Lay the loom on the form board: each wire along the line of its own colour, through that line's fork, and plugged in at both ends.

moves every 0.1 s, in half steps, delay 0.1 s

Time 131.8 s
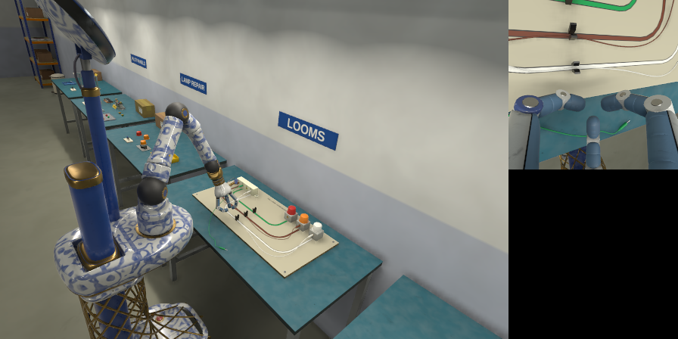C528 R486734577540590484506480402023t500480633i517510633m483510633e428607564

R491520408492538489500e454536539
R489526407490538490500e466544542
R489530409490538490500e477550542
R491536414489538491500e487560544
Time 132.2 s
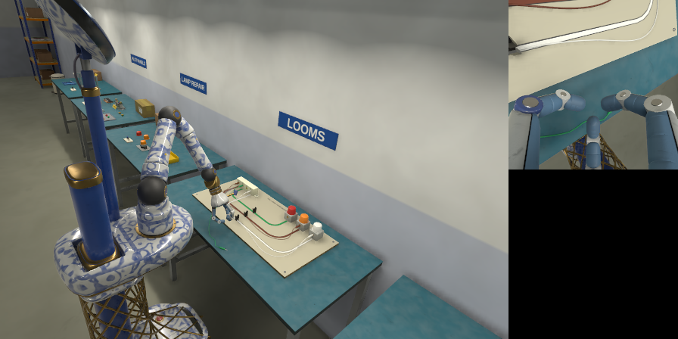C528 R484739558539586469478476405023t500480633i517510633m483510633e418614572

R491542419489536491500e495568544
R492546429490532493500e503570542
R493544442494528494500e510568535
R496538459497516497500e508552526
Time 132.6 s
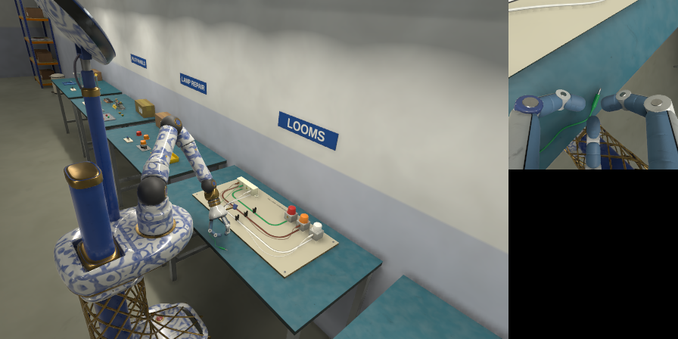C528 R482749540534581453452472417023t500480633i517510633m483510633e417630583

R496530470e510538516
R497516483
R499506493
hold
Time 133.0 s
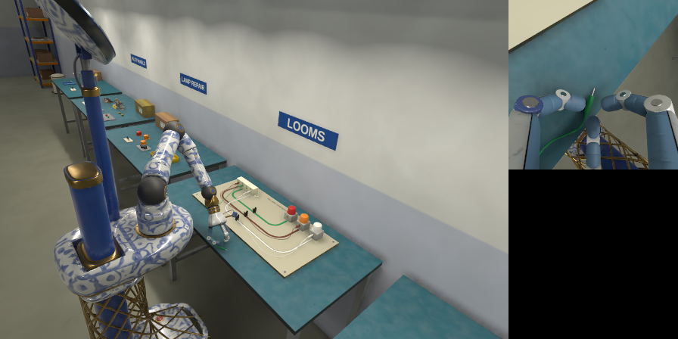C528 R482753536533581452450471418023t500480633i517510633m483510633e419635585

hold
R494506497499502501500
R489514491499504501500
R486516489
R489516489500502500500e496520507
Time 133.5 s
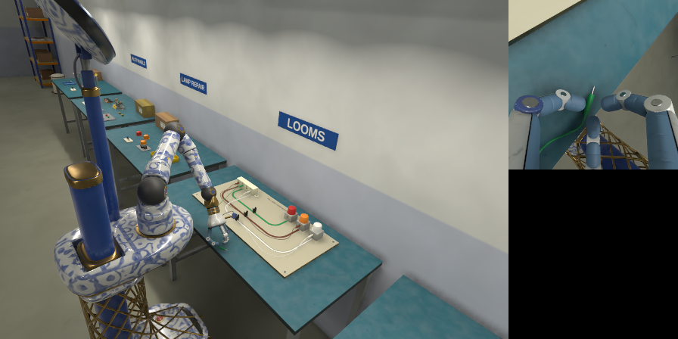C528 R480755535532581450449470419023t500480633i517510633m483510633e419637586

R494516494500502500500
R499514499t500503500i497499500m503498500
R500510500t500505500i496498500m505497500
R500506500t500505500i496498500
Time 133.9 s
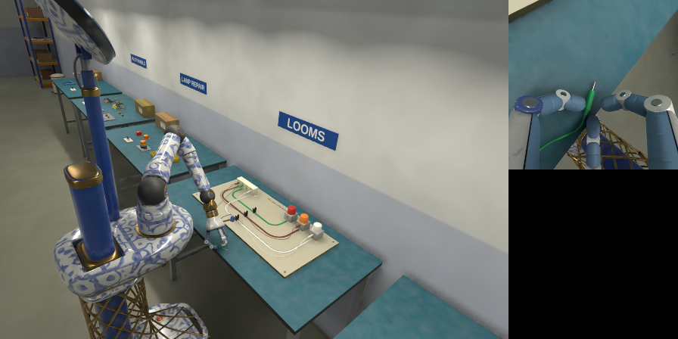C528 R479758534531581450448470420022t500481633i517510633m484509633e419640587

R499504499t500505500i496497500m505497500e497508503
R499504499t500504500i496497500m505497500e493512504
R500504497t500504500i496497500m505497500
R500504497t500505500i495498500m505497499
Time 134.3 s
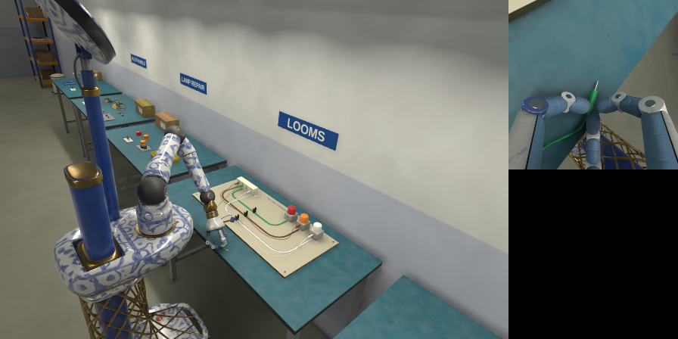C528 R479759534532581451448471420009t500487633i511506633m490506633e418642588

Rt500499500i495498500m501500499
Rt500498500i495498500
Rt500502498i498499498m504497497
Rt500505498i496498496m506496496
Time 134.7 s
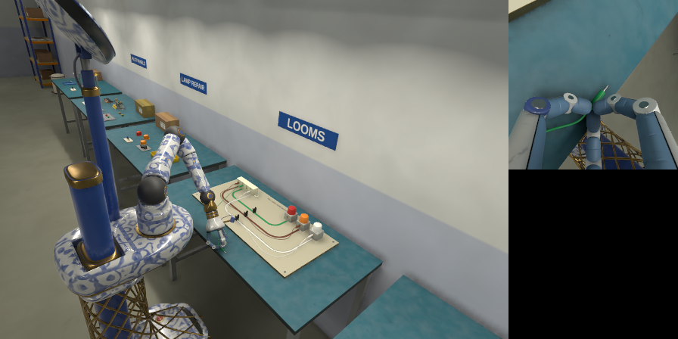C528 R479759534532581451448471420004t500488632i507504633m492505633e418642588

hold
R499496499m506495496
R499488499t500504497i496498497m506495495
R500474497t500505497i495498497m507495495
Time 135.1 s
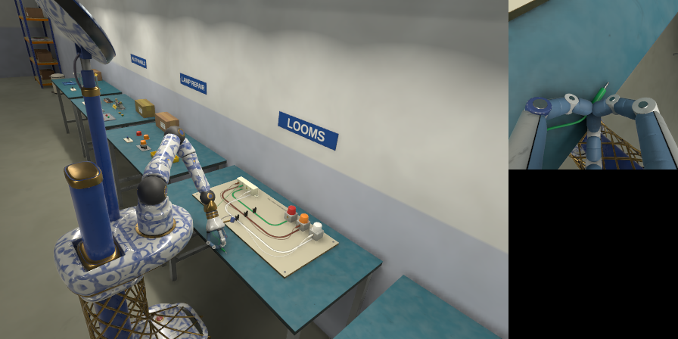C528 R479758534531581450448471420000t500491632i506503631m493505633e418641587

R501466499t500504497i496498497
R500476500t500505497i495497496
R500490500i494497496m508495494
hold
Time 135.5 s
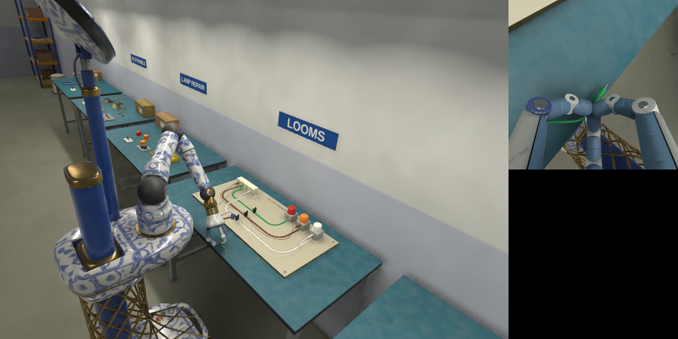C528 R479753534531581450448471420000t500491632i506503631m493505633e416637586

hold
R499514499
R499528499
R500526500t500503498i497499498m505496496
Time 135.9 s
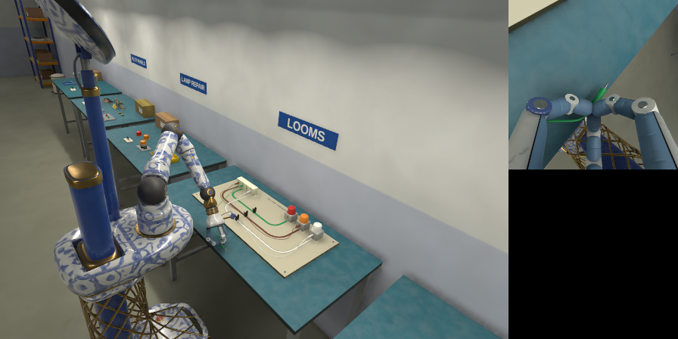C528 R479754534531581450448470420000t500491632i506503631m493505633e416638586

R501516499t500498499i502502500m499500498
R501508499t500495500i506504501m495502500e500510503
R504502496m494503500e499508501
R504500493t500497501
